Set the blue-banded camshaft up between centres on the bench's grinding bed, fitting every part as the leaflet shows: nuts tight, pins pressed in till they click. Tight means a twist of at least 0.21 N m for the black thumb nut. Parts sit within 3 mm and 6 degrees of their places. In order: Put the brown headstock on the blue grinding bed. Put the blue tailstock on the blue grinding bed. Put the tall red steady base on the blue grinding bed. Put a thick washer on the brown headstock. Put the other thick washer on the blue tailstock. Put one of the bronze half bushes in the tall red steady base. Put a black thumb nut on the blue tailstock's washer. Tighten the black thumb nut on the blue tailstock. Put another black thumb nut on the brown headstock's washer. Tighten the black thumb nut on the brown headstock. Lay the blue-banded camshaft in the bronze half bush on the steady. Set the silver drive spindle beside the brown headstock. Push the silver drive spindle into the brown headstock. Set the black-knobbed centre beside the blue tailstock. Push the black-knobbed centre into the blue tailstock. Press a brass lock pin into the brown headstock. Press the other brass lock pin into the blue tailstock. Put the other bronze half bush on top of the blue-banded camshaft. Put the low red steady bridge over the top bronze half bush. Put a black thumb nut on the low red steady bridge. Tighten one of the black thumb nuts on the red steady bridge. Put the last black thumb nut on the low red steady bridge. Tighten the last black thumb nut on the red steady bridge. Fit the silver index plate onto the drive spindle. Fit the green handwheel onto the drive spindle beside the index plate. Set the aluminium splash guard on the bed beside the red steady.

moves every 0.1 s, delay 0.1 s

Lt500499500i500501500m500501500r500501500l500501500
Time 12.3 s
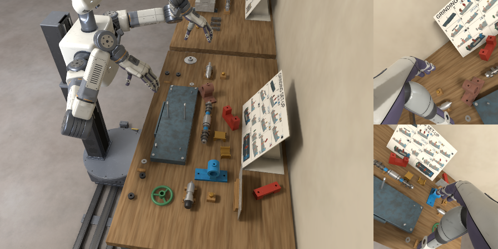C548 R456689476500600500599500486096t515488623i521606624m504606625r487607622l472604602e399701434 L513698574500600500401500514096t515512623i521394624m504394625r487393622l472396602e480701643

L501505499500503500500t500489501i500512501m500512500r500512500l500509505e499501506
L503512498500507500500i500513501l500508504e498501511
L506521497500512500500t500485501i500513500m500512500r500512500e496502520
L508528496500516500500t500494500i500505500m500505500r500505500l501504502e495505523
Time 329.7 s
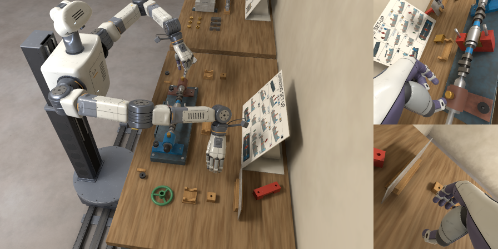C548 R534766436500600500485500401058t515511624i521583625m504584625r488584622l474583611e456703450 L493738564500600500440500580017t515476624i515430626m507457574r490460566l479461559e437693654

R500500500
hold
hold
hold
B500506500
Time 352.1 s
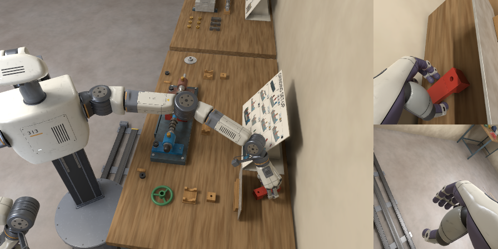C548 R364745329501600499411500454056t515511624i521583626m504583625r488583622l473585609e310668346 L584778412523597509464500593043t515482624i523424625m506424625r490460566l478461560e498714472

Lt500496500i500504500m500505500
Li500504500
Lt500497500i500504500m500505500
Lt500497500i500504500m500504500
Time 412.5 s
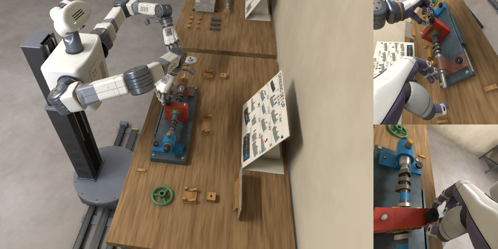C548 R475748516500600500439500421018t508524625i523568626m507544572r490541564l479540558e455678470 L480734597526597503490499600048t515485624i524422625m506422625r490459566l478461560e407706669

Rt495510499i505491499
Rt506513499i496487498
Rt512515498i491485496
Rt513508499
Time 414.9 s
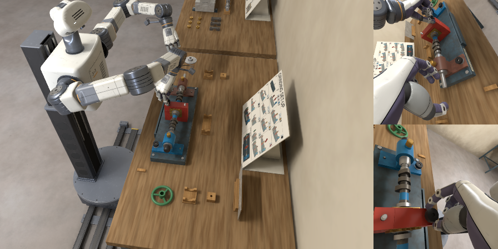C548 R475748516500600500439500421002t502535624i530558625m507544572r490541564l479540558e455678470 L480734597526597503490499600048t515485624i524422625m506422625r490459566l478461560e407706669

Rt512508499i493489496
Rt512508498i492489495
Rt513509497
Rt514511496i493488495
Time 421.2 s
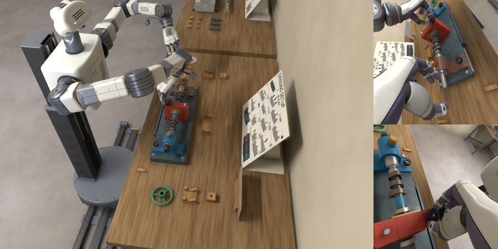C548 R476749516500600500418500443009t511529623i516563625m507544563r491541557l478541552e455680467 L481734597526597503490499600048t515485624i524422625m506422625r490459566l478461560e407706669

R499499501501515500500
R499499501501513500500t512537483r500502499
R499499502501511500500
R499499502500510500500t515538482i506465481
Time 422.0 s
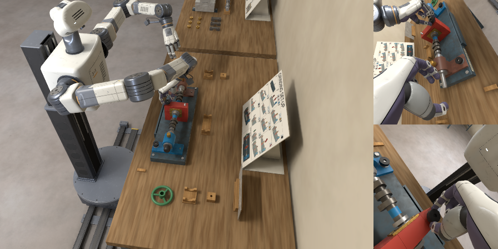C548 R476749516499600499404499472009t507530623i517562625m507545562r490543556l478541551e455681463 L480734597526597504490499600048t515485624i524422625m506422625r490459566l478461560e407705669

R500499502501510499500
R500499502500508500500
R501499502500506500500t520538481i505466482
R501499502500505500500
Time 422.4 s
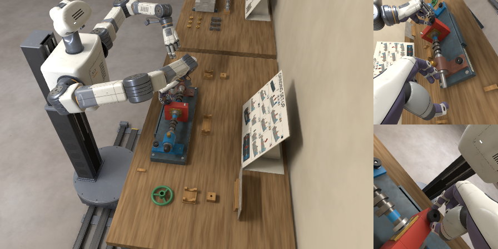C548 R475749516499600500401499483008t506530623i517562625m507545562r490543556l478541551e455681462 L480734597526597504490499600048t515485624i524422625m506422625r490459566l478461560e407705669

R501499502501504499500t521538481
R500499502501504500500
R500499502501504500500t522538481
R501499502500504500500
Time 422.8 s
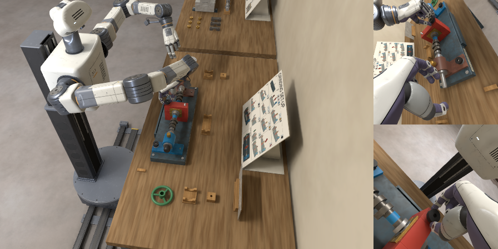C548 R475749516499600500401499488008t507530623i517562625m507545562r490543556l478541551e455681461 L480734597526597504490499600048t515485624i524422625m506422625r490459566l478461560e407705669

R501499501500504499500
R501499501500504499500
R501499501501504499500
R501499501501504500500
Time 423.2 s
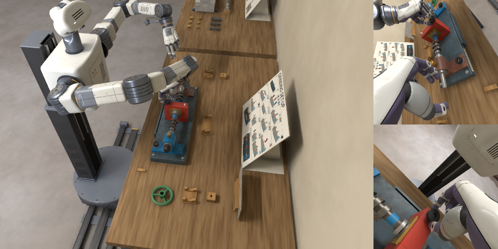C548 R475749516499600500400499492009t509530623i517562625m507545562r490543556l478541551e455681460 L480734597526597503490499600048t515485624i524422625m506422625r490459566l478461560e407705669

R501499501500504500500
R501499501500504500500
R501499501500504499500
R501499501501504499500
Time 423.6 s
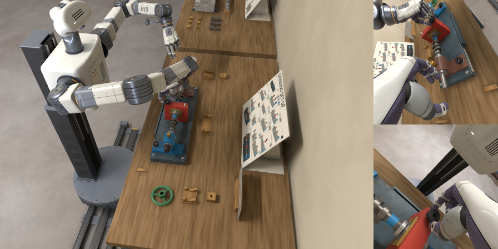C548 R475749516499600500400499496009t509530623i517562625m507545562r490543556l478541551e454681459 L480734597526597503490499600048t515485624i524422625m506422625r490459566l478461560e407705669

R501499501500504499500
R501499501500504500500
R501499501500504500500
R501499501501504500500
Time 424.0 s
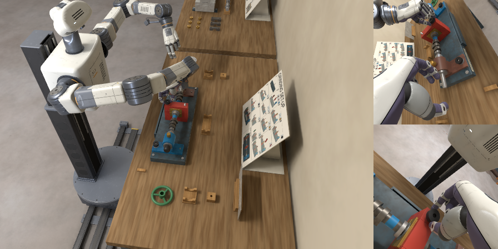C548 R475749516499600499400499499009t509530623i517562625m507545562r490543556l478541551e454681459 L480734597526597503490499600048t515485624i524422625m506422625r490459566l478461560e407705669

R501499501501505499500
hold
R501499501500504500500
R501499501500504500500
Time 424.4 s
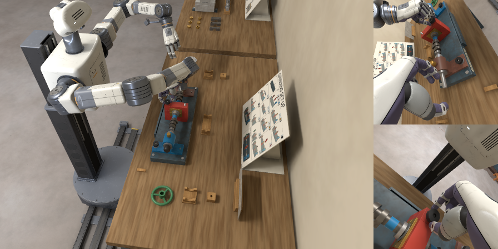C548 R475749516499600500400499503009t508530623i518562625m507545562r490543556l478541551e454681458 L480734597526597504490499600048t515485624i524422625m506422625r490459566l478461560e407705669

R501499501500505500500
R501499500500505499500
R501499500500505499500
R501499500500504499500
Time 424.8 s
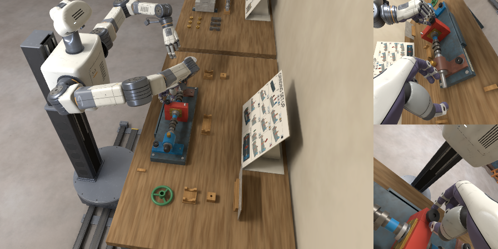C548 R475749516499600500400499508009t508530623i518562625m507545562r490543556l478541551e454681457 L480734597526597503490499600048t515485624i524422625m506422625r490459566l478461560e407705669

R501499501501504500500
R501499501501504500500
R501499501500505500500
hold
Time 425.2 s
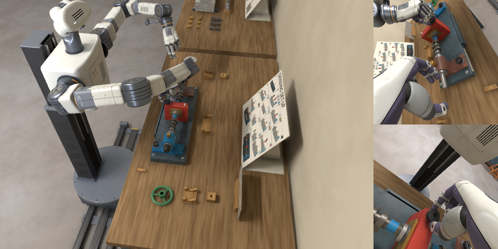C548 R475749516499600500401499512009t508530623i518562625m507545562r490543556l478541551e454681456 L480734597526597504490499600048t515485624i524422625m506422625r490459566l478461560e407705669

hold
hold
Rt512521494i501481493
Rt499500500i500499500
Rt500498500i500502500
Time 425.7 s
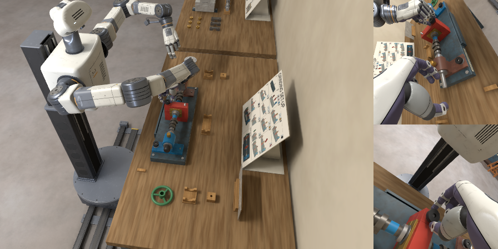C548 R475748516499600500401499514010t507529623i518563625m507545562r490543556l478541551e454681456 L480734597526597504490499600048t515485624i524422625m506422625r490459566l478461560e407705669

Rt501496500i500504500
Rt504491500i500508500m500499503r500499502l500499502
R501500500t506492501i498509500m500499507r500496504l500499504
Rt506496501m500498507r500499505l500499503
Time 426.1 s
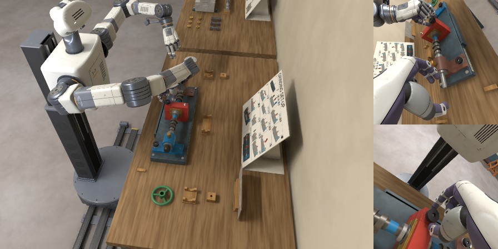C548 R476748517499600500401499515021t510521624i517571625m507544566r490542558l478541553e454681456 L480734597526597503490499600048t515485624i524422625m506422625r490459566l478461560e407705669

Ri498501500m499500506r500499503l501499505
Rm499500505r500501504
Rt501501500r500500504l501499504
R500495500l500500502
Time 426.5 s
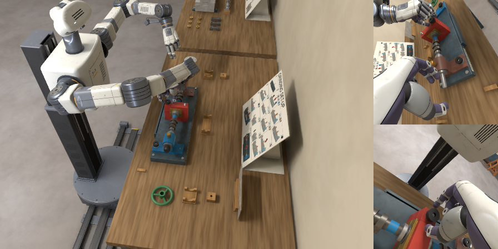C548 R476748516499600500401499515022t514521624i515572625m506543573r490541563l479539558e454681456 L480734597526597503490499600048t515485624i524422625m506422625r490459566l478461560e407705669

R500487500m500500501r500500502
R500480500l500500501e495487500
R500480500r500499501
R500485500r500499501
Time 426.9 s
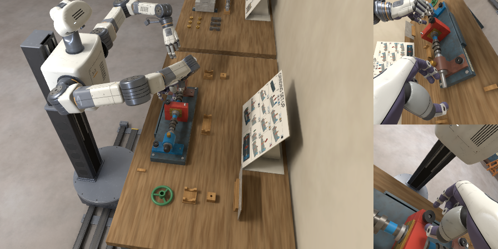C548 R476742516499600500401500515022t515521624i515572625m506543573r490541565l479539560e452677456 L480734597526597503490499600048t515485624i524422625m506422625r490459566l478461560e407705669

R500493500m500501501r500499501
hold
hold
hold
hold
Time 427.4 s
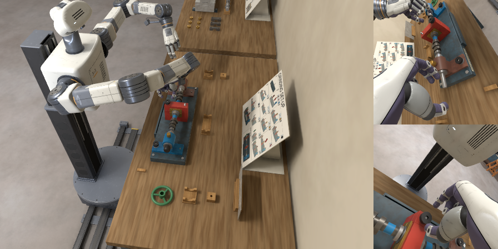C548 R476740516499600500401499515022t515521624i515572625m506544574r490540566l479539560e452676456 L480734597526597503490499600048t515485624i524422625m506422625r490459566l478461560e407705669

Lt499503500i499496501m500504498
Lt499511501i497487502m499520487
Lt500521500i495480500m499529472
Lt500523499i494481499m500527459
Lt500517498i494485497m501515467
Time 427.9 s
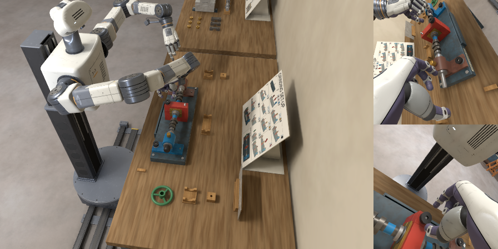C548 R476740516499600500401499515022t515521624i515572625m506544574r490540566l479539560e452676456 L480734597526597503490499600062t515504625i519402626m505452597r490459566l478461560e407705669

hold
Lm500502493
Lm500500495
R500500498 L500501501t500495501i500505501
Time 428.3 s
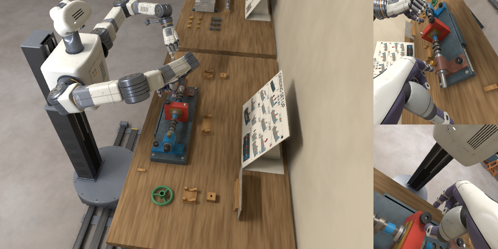C548 R476740516499600500401499515022t515521624i515572625m506544574r490540566l479539560e452676456 L480734597526597503490499600071t515512623i515394624m506457577r490459566l478461560e407705669

R498500488 L498508505499496502500t500484502i500511502
R496500474 L495517510498492504500t500485501i500516501m500500499
R494500458 L491528515498488506500t500488500i500514500
R492500447 L489534518497485506500t500491500i500512500
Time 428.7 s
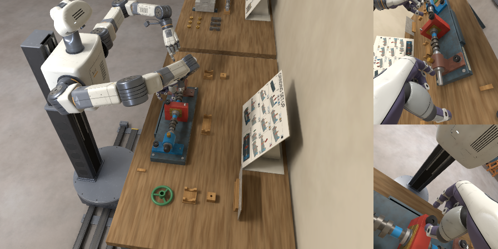C548 R475740508499600500401499515022t515521624i515572625m506544574r490540566l479539560e450676448 L479740601521598504481500598047t515496625i515411625m506457575r490459566l478461560e402706670

R491500440 L488539521497483507500t500488500i500513500
R491500439500500500500e475497455 L489539523497482508500t500492500i500508500
R491499439e473498457 L489540524497482508500t501490499i501509499m500500499r500500499l500500499
R492500440e473500461 L489540523496482508500t500499500i500504500m501500500l501500500
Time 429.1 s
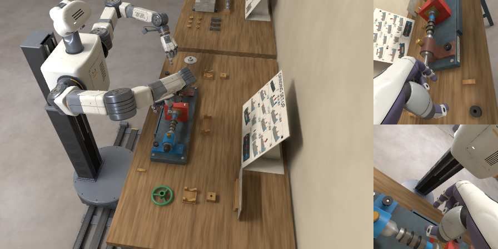C548 R471740484500600500401500515022t515521624i515572625m506544574r490540566l479539560e440675430 L474756609510599503459501591030t515485624i515423625m506457574r490459566l478461559e391707670

R491500439e472503462 L488540522497483508500t500498500m501500500
R491500439e471503465 L490538519497485507500t500496500i500504500
R492500442 L494533513499490504500t501481496i502518496m500500498r500500498l500499498
R493500445 L497527507499495502500t500494499i500505499m499500500r500501500l500499500
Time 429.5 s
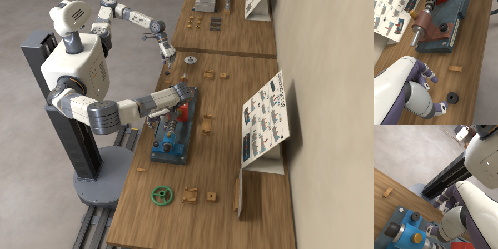C548 R468740463500600501401500515022t515521624i515572625m506544574r490540566l479539560e432676419 L470769616501600500442501582024t515481624i515428625m507457574r490459566l479461559e385707670

R494500457 L499516502t500503500i499494501r500500501l500500501
R496500469
R498500484 Lt500506501
hold
